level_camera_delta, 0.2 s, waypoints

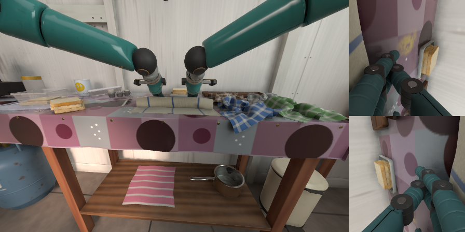R 83 90 556, 8 52 85, -4 85 -52, 0, tips 0 25 141, 12 21 156, -12 19 156. L -64 91 568, 9 52 85, 6 -86 51, 0, tips 0 -24 142, 12 -20 157, -12 -18 157. Base. Head 6 20. Camera 938, 0 34 94, 100 0 0

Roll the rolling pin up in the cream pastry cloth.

R499499490500500500500t500511492i500492499m500489499 L499501490500500500500t500489492i500513498m500505499 B500500500 E501500
